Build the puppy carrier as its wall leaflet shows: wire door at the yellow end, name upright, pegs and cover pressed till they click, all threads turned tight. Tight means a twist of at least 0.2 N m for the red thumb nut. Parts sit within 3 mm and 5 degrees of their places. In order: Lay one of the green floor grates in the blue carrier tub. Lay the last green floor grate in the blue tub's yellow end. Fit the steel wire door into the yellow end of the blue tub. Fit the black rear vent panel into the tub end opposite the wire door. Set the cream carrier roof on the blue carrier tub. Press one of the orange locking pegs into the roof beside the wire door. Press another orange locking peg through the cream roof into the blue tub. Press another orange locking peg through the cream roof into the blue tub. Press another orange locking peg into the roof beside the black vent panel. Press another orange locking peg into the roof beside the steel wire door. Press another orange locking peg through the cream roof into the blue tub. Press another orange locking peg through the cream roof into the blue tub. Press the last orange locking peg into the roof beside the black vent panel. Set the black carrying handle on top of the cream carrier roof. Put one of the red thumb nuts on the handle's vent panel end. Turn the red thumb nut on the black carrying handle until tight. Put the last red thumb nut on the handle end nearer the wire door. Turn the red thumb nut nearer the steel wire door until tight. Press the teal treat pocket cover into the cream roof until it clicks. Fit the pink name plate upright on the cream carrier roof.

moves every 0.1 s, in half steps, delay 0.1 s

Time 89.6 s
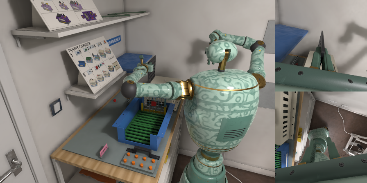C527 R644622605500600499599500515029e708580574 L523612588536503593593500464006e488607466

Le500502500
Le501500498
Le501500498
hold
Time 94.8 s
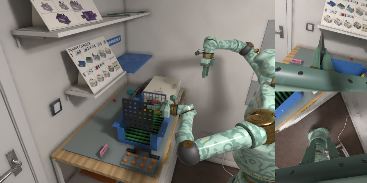C527 R612623541500600500565500576029e681580560 L513637473406503535535500594006e549636383

L501500498
L499504498498500499500
L496508499499500498500
L496510499499500496500
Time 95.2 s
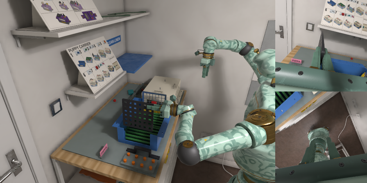C527 R612623541500600500565500576029e681580560 L513637473406504535535501594006e549636383

L497510497499500496500
L497510497499500498500
L497510497499500498500
L497508497499500496500
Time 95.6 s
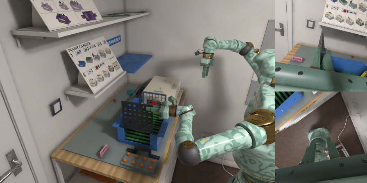C527 R612623541500600500565500576029e681580560 L511640473407508535535500594006e549636382

L498508499499500498500
L500508500
L502510501
L502510501
